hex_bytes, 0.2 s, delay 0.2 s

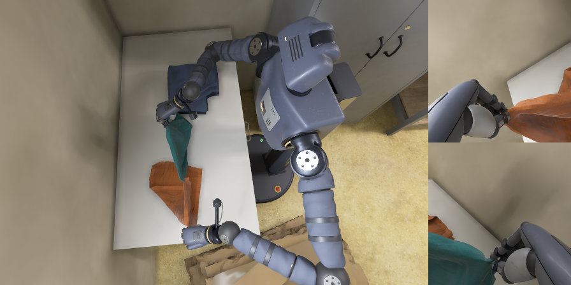R -243 1005 447, -21 97 -12, -92 -24 -31, 0, tips 14 38 124, 22 50 126, 3 48 125, -13 47 122, -28 49 109. L -117 1005 -17, -24 97 1, 96 24 16, 0, tips 23 -44 123, 23 -56 127, 6 -42 121, -12 -47 122, -28 -49 109. Base. Camera 2025, -2 94 33, 100 2 0

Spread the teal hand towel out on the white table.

80C82A72B800800800FF080080080080080080080080080080080080080080080080B7CB72D800800800FFF800800800800800800800800800800800800800800800800800800
